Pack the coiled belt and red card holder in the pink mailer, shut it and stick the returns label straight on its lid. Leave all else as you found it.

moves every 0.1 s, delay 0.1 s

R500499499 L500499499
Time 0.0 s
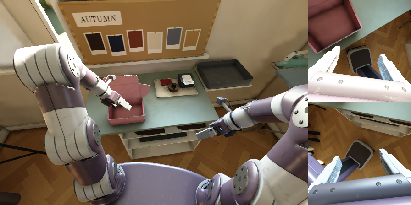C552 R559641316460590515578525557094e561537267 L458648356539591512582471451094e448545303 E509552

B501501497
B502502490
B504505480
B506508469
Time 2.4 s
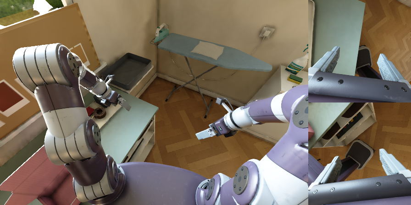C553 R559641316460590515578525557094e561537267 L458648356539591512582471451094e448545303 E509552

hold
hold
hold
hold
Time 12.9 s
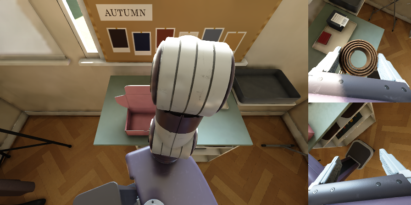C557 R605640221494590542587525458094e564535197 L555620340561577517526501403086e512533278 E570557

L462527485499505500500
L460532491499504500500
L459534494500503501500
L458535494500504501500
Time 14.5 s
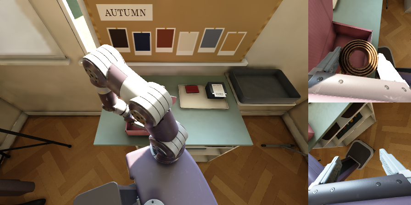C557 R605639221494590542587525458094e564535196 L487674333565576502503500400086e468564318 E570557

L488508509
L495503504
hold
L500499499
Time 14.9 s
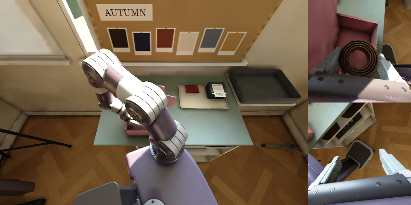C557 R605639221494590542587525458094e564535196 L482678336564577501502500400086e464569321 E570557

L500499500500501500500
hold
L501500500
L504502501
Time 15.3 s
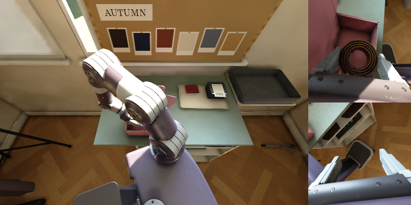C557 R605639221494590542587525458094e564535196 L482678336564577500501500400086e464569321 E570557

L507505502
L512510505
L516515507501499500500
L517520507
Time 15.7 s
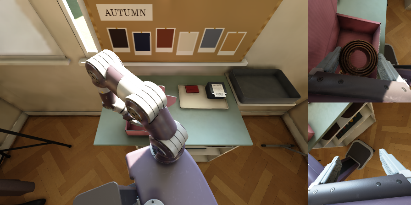C557 R605639221494590542587525458094e564535196 L485681338564576500501500400086e464572324 E570557

L516524507
L513526505
L509526502
L506523500
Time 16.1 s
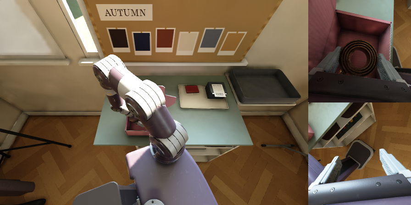C557 R605639221494590542587525458094e564535196 L492693341565576501501500400086e465580330 E570557

L504519499
L502515499
L501510499
L500506499
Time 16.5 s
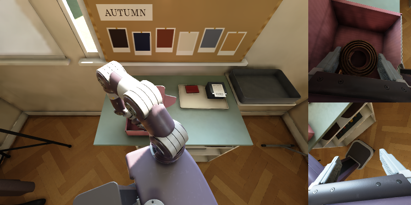C557 R605639221494590542587525458094e564535196 L493701341565576501502500400086e464589332 E570557

L500503499
hold
L501500500500500500510
hold
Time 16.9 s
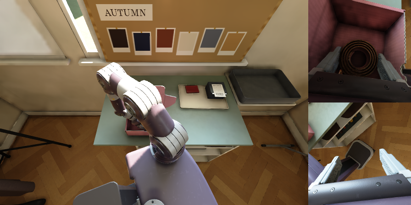C557 R605639221494590542587525458094e564535196 L493703341564576501502500400089e463591333 E570557

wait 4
L501499499
hold
hold
L500495499
L500488500
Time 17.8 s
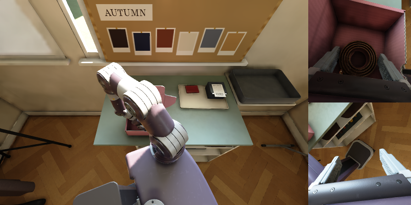C557 R605640221494590542587525458094e564535196 L493703341564576501502500400094e463591333 E570557

L498479500
L496472499
L491465498
L487462496499500500500
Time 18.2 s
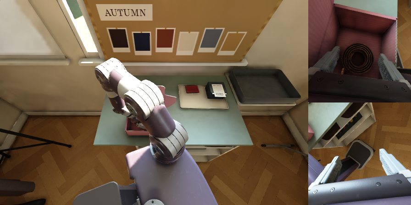C557 R605640221494590542587525458094e564535196 L492695341564577502502501400094e464583331 E570557

L491465494
L499470493
L515478493500500501500
L530484494
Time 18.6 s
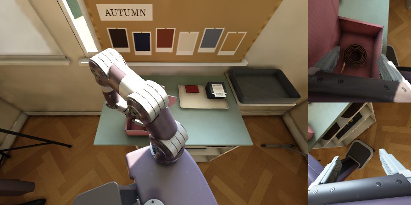C557 R605640221494590542587525458094e564535196 L489680339564577501502500400094e467570325 E570557

L543488494
L550490495499500500500
L554491495500500501500
L555491496500499501500
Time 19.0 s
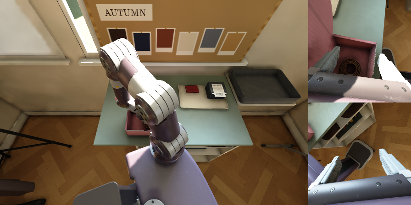C557 R605640221494590542587525458094e564535196 L505675337563578501502500400094e478562325 E570557

L554492495
L553492494500499500500e542490502
L553492495e544490499
L554491495500500501500e546491494
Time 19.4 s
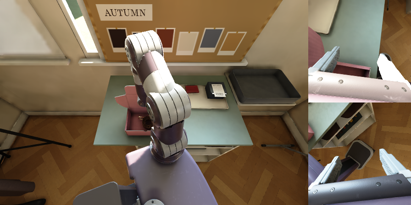C557 R605640221494590542587525458094e564535196 L529672335561579501503499400094e496558326 E570557

L553491495
L552492497501499500500
L548494503501499500500
L542496510500499500460
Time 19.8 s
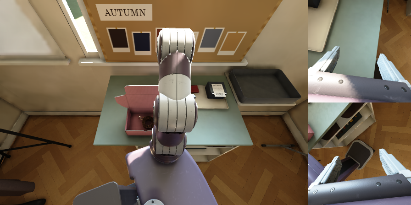C557 R605639221494590542587525458094e563535196 L552668334559581502504499400094e516554322 E570557

L531500522500499500460
L522504534500499500460
L514508545500499500485
L508510552
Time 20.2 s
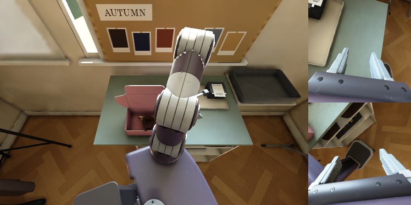C557 R605640221494590542587525458094e563535196 L565668341558581502504499400053e526555325 E570557

L506511554501499501500
L505511554
L505511554501499501500
L505511555
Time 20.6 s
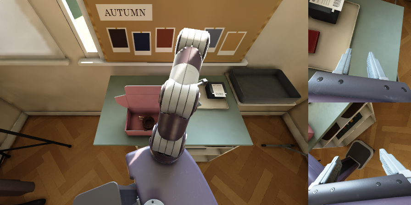C557 R605639221494590542587525458094e563535196 L569673365557582502505499400040e528562338 E570557

L505511554501499501500
L505511554
L505511554501498501500
L505511553
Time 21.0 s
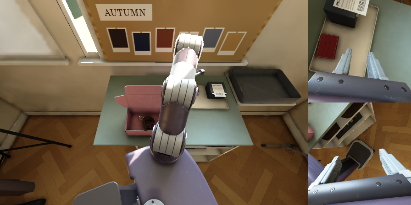C557 R605639221494590542587525458094e563535196 L571677385556583502505499400040e529573349 E570557

L505512550501499501500
L505515544
L506521533502499501500
L507525523
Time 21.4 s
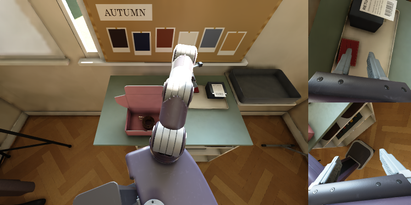C557 R605639221494590542587525458094e563535196 L574684409554584502506498400040e530589358 E570557

L507526513
L505525504
L503519501
L502513500
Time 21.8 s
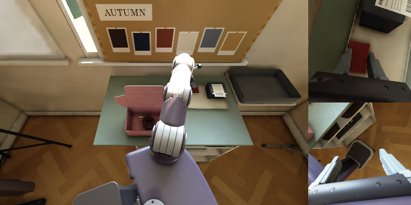C557 R605639221494590542587525458094e563535196 L577695416554584503507499400040e532604361 E570557

hold
L500501499
hold
hold
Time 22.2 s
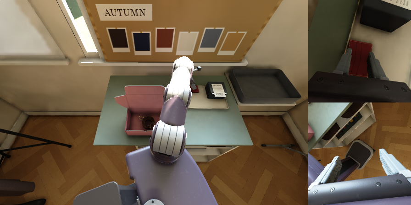C557 R605639221494590542587525458094e563535196 L578699416554584504507500400040e533608361 E570557

hold
hold
L499498499
L498498499
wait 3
L500499498500500498500
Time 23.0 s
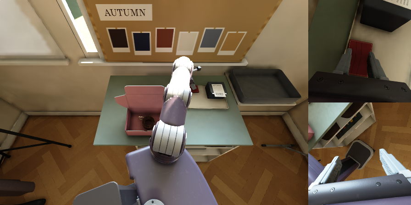C557 R605639221494590542587525458094e563535196 L577699416554584504507500400040e532608361 E570557

L500499498500500496500
L500501498500501494500
L501504498500501493500
L501507498501501493500
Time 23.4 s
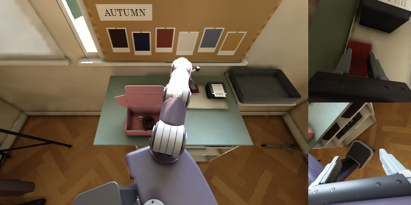C557 R605639221494590542587525458094e563535196 L578699416559580503506499400040e531609362 E570557

L501509499501500495500
L501508499500500497500
L501506498
L499504498
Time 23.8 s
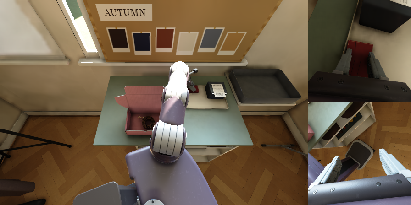C557 R605639221494590542587525458094e563535196 L578703416564576503506499400040e530615362 E570557

L499503497
L498503494
L497502492
L496502491
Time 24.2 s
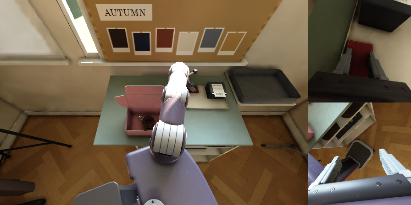C557 R605640221494590542587525458094e563535196 L578704415565576504506500400040e529615362 E570557

L496502490
L497501491
L498500493
L499497495
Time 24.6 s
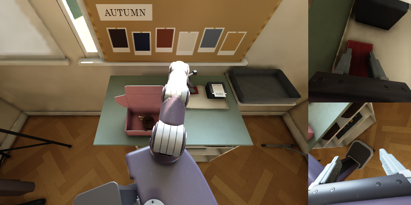C557 R605639221494590542587525458094e563535196 L577704413565576504506500400040e529612362 E570557

L499493497
L499488498
L498486498500500500537
L498487499
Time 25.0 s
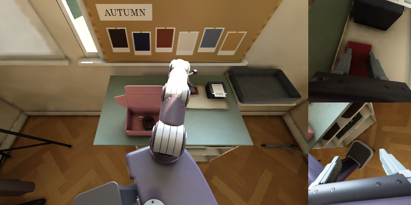C557 R605639221494590542587525458094e563535196 L576701412564576504506500400041e529609361 E570557

L498490499
L498493499
L498495499
hold
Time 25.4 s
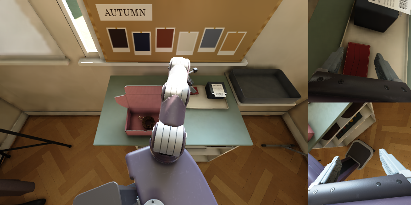C557 R605639221494590542587525458094e563535196 L576697412564576503506499400077e528605361 E570557

hold
hold
L500501499
L501504499
L501507499
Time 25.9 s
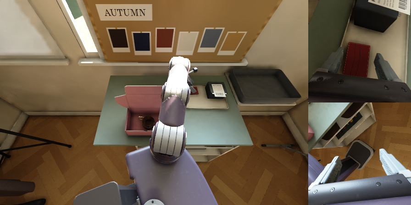C557 R605639221494590542587525458094e563535196 L576697412564576503506499400077e528605361 E570557

L501510499501500500500
L501511499
L501511499
L500509499
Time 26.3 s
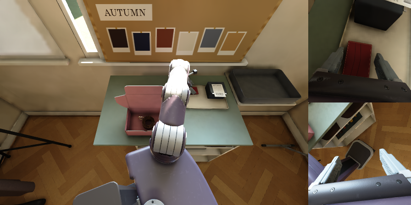C557 R605639221494590542587525458094e563535196 L576702412564576504506500400077e529609361 E570557

L500506499
L500504499
L500502499
hold
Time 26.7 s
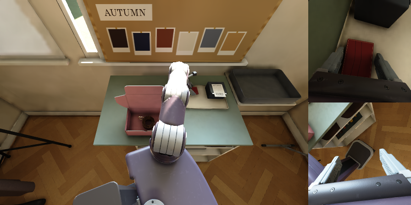C557 R605639221494590542587525458094e563535196 L577706412564576504506500400077e529613362 E570557

hold
L499499499500500500483
hold
hold
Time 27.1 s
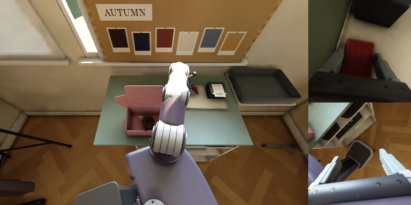C557 R605639221494590542587525458094e563535196 L577706412564576504506500400068e529613362 E570557

hold
hold
L500499499500500500494
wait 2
L499495498
L499489498
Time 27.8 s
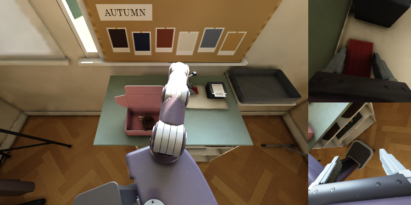C557 R605639221494590542587525458094e563535196 L577706412564576504506500400064e529614362 E570557

L499481496
L498474493
L496467487500501500500
L494462481
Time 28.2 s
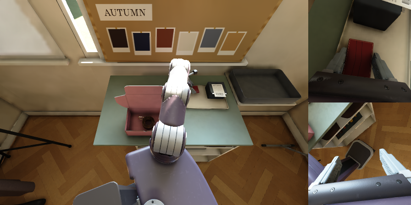C557 R605639221494590542587525458094e563535196 L576699410564576504506500400064e529605361 E570557

L492460474
L491459469
L491460467
L491463465
